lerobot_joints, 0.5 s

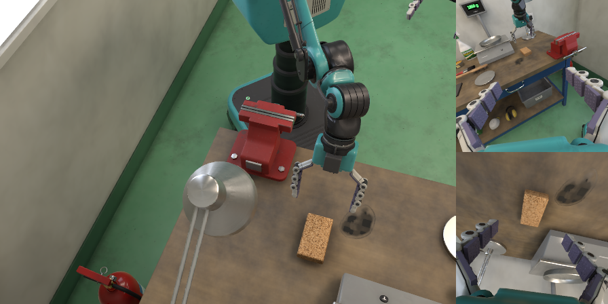R joints 9 56 121 -15 70 38, 775 -352 130, 30 -29 -91, 69 72 0, 116. L joints 21 36 163 72 87 90, 515 105 228, 40 -87 -30, -91 -41 -2, 116. Torso joints 288. Camera 1107 -645 1031, -52 15 -84, 41 91 -10
{"right_j1.pos": 8.6, "right_j2.pos": 55.7, "right_j3.pos": 121.2, "right_j4.pos": -15.0, "right_j5.pos": 69.9, "right_j6.pos": 37.8, "right_grip.pos": 100, "left_j1.pos": 21.2, "left_j2.pos": 36.5, "left_j3.pos": 162.6, "left_j4.pos": 72.4, "left_j5.pos": 86.7, "left_j6.pos": 89.8, "left_grip.pos": 100, "t1.pos": 288.3}

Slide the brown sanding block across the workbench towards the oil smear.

{"done": true}
